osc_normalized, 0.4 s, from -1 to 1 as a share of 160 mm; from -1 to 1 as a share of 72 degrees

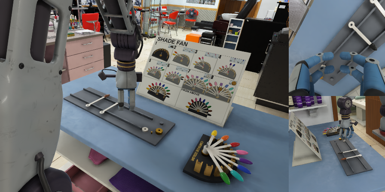R 735 136 70, 0 -1 -100, 76 64 0, 13, tips 18 -14 130, 18 14 130, -18 14 130, -18 -14 130. Base. Camera 267 -215 437, 76 45 -48, 54 -84 6

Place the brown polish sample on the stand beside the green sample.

[0.043, 0.653, -0.028, 0.001, 0.004, 0.396, 0.80, 0.000, 0.000, 0.000, 0.000, 0.000, 0.000, 0.000, 0.000, 0.000, 0.000, 0.000, 0.000, 0.000, 0.000, 0.000]
